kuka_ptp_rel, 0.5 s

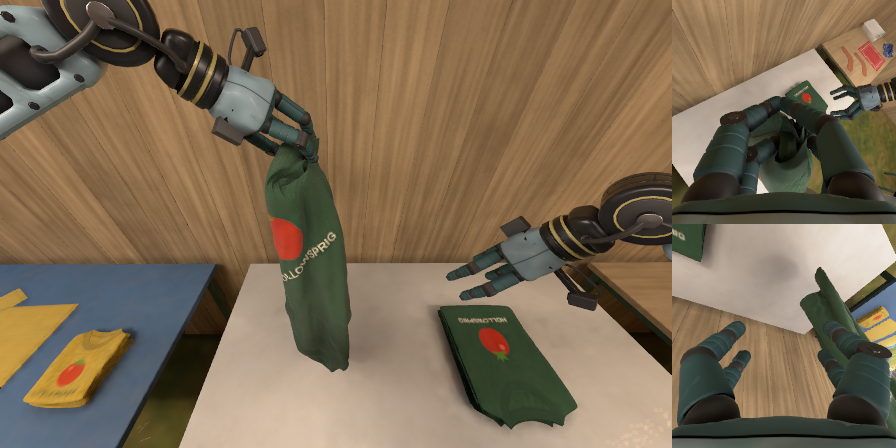R joints 139 89 -121 129 -73 76 98, 408 -257 521, 29 37 -88, -57 81 15, 80, tips 19 -48 131, 19 48 131, -19 48 131, -19 -48 131. L joints 120 47 -81 101 -66 65 -60, 490 48 731, 41 -64 -64, -61 -72 32, 0, tips 19 1 131, 19 -8 133, -19 4 127, -19 23 130. Torso joints 939. Base. Head 0 38. Camera 140 -1 851, 79 0 -62, 0 -100 0

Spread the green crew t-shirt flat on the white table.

R: PTP_REL {A1 -3.34, A2 -0.54, A3 -1.41, A4 -3.55, A5 7.07, A6 -10.90, A7 -20.34}
R: GRIP(80.1)
L: PTP_REL {A1 -4.78, A2 -1.76, A3 3.72, A4 -6.95, A5 8.84, A6 4.98, A7 -17.38}
L: GRIP(0.3)
